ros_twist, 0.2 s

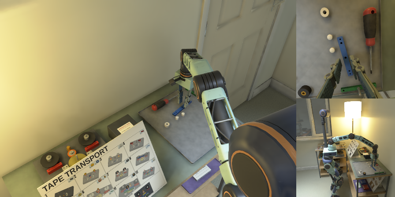R 598 -371 52, 0 0 -100, 99 11 0, 27. Base. Camera -60 420 1056, 55 -46 -70, -65 -76 0

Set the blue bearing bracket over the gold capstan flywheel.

twist: {linear: {x: 0.000, y: 0.000, z: 0.000}, angular: {x: 0.00, y: 0.00, z: 0.00}}
gripper: {position: 0.027}
cmd_vel: {linear: {x: 0.000, y: 0.003}, angular: {z: 0.00}}
